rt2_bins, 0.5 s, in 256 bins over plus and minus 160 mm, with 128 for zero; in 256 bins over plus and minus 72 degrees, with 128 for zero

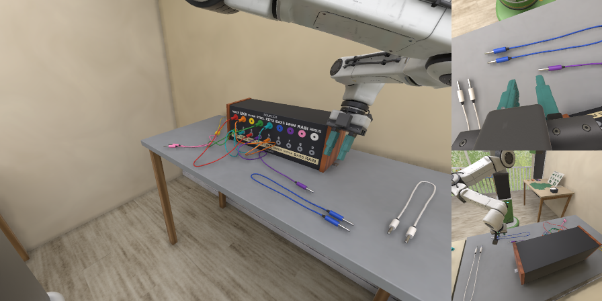R 649 -152 995, -42 8 -90, 19 98 0, 30. Base. Camera 29 -272 1289, 67 60 -45, 65 -76 -3

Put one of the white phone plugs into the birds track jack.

0 120 40 99 128 128 128 174 128 128 128
